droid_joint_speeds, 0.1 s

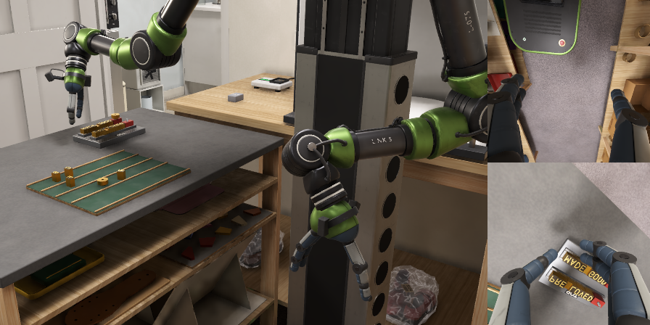R joints 89 34 62 30 -114 47, 150 -797 84, 4 -19 -98, -65 -75 12, 33, tips 0 -26 145, 12 25 146, -12 25 146. L joints -35 -32 118 -34 -109 -60, 224 189 -14, 0 0 -100, 0 100 0, 126, tips 0 75 145, 12 -74 147, -12 -74 147. Torso joints 684. Base. Camera 955 643 533, -69 -63 -36, -68 74 0

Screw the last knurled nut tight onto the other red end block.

[-0.27, -0.93, 1.34, 0.30, 0.37, 1.44, 0.74, 0.000, 0.000, 0.000, 0.000, 0.000, 0.000, 0.000, 0.000, 0.000, -0.01, 0.00, 0.00, 0.00, -0.01, 0.01, 0.00, 0.000, 0.000, 0.000, 0.000, 0.000, 0.000, 0.000, 0.000, 0.000, 0.000, 0.000, 0.000, 0.00]
